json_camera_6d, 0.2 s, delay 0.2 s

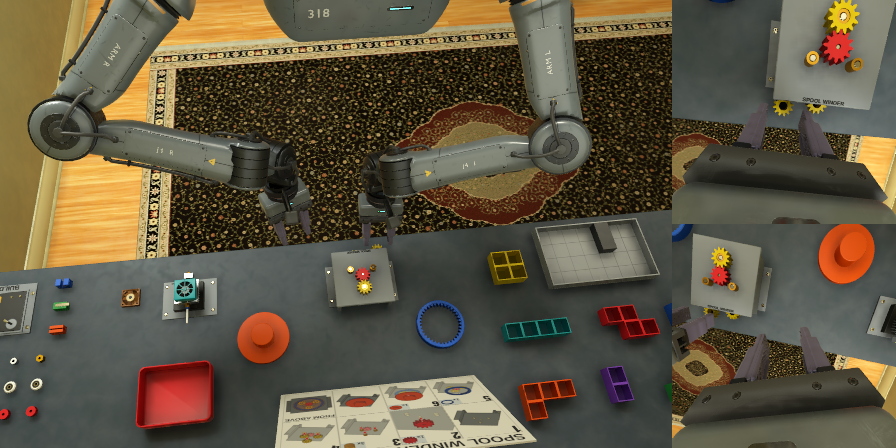R -91 18 1106, 13 67 73, -88 41 -23, 44. L 99 33 1204, 1 72 69, -100 4 -3, 45. Base. Camera 1942, 1 -45 -89
{"right": {"position": [-0.091, 0.018, 1.106], "rotation": [0.455, 0.616, -0.643, -0.882, 0.414, -0.227], "gripper": 0.044}, "left": {"position": [0.099, 0.033, 1.204], "rotation": [0.050, 0.692, -0.721, -0.999, 0.041, -0.031], "gripper": 0.045}, "base": [0.000, 0.000, 0.000]}

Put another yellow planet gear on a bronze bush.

{"right": {"position": [-0.091, 0.018, 1.106], "rotation": [0.455, 0.616, -0.643, -0.882, 0.414, -0.227], "gripper": 0.044}, "left": {"position": [0.100, 0.035, 1.205], "rotation": [0.053, 0.693, -0.719, -0.999, 0.039, -0.036], "gripper": 0.045}, "base": [0.000, 0.000, 0.000]}
